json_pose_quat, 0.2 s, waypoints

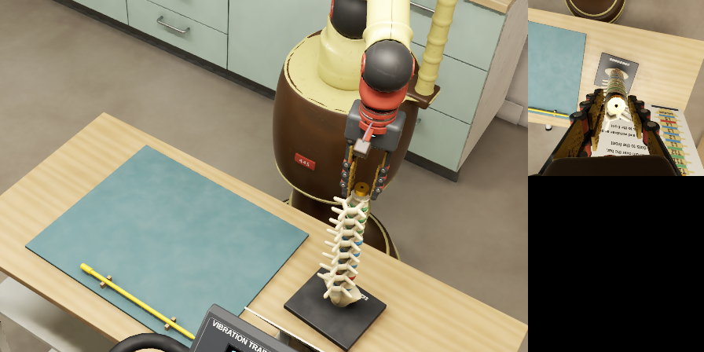R 545 305 379, -1 -1 -100, -25 97 -1, 37. Base. Camera 1500 678 1417, -60 -37 -72, -57 82 5
{"arm": {"position": [0.545, 0.305, 0.379], "rotation": [0.003, 0.124, -0.992, 0.003], "gripper": 0.037}, "base": [0.000, 0.000, 0.000]}

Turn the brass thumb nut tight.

{"arm": {"rotation": [0.004, 0.124, -0.992, 0.005], "gripper": 0.014}}
